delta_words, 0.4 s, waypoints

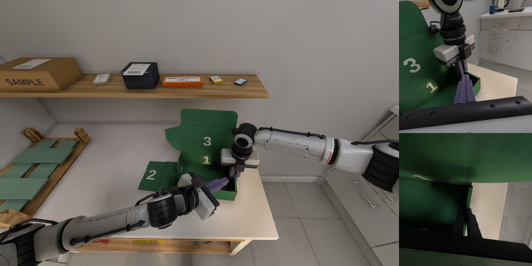R 144 575 317, 1 100 0, 99 -1 -11, 8. L 90 496 260, 69 49 53, 61 0 -79, 0. Base. Head 0 44. Camera 1375, 0 69 72, 100 0 0

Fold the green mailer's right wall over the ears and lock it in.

R right 1 away 1 tipleft 1 close 4 L right 38 down 10 near 2 tipaway 1 ccw 1 tipright 1 B500500500
